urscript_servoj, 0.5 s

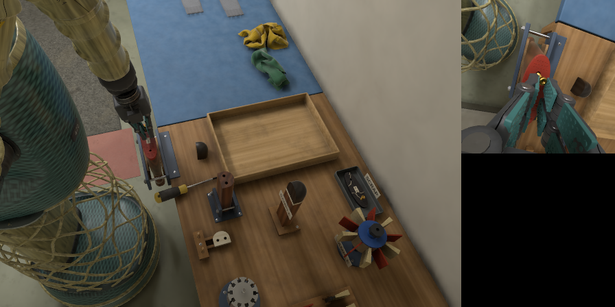R joints 152 -3 52 144 111 26 9, 354 70 166, 13 3 -99, 95 27 13, 10. Torso joints 643. Base. Camera 549 -521 983, 5 53 -85, 100 -2 5
servoj([2.6604, -0.0533, 0.9157, 2.5092, 1.9292, 0.4578, 0.1487])
rq_move(233)
set_torso([0.643])
set_base([0.000, 0.000, 0.0000])

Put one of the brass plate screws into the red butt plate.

servoj([2.6610, -0.0913, 0.8936, 2.5108, 1.8836, 0.4172, 0.1948])
rq_move(239)
set_base([0.000, 0.000, -0.0001])
